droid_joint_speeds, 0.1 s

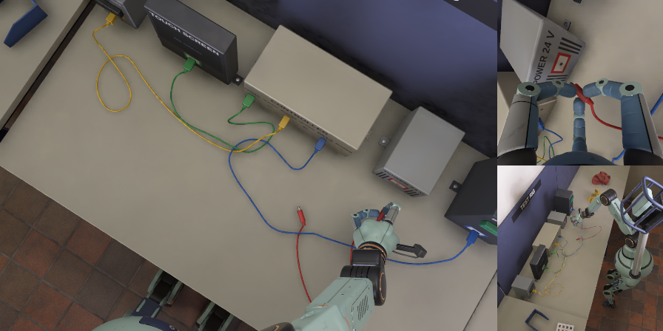R joints 31 41 104 114 24 44, 572 -267 72, 67 -2 -74, -74 3 -67, 12, tips 0 -14 130, 13 6 130, -13 6 130. Torso joints 290. Base. Camera 391 -10 1184, 10 6 -99, 54 -84 0

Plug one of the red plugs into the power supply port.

[0.01, 0.25, 0.00, 0.80, 0.48, -0.78, 1.00, 0.000, 0.000, 0.000, 0.000, 0.000, 0.000, 0.000, 0.000, 0.000, 0.000, 0.000, 0.000, 0.00]
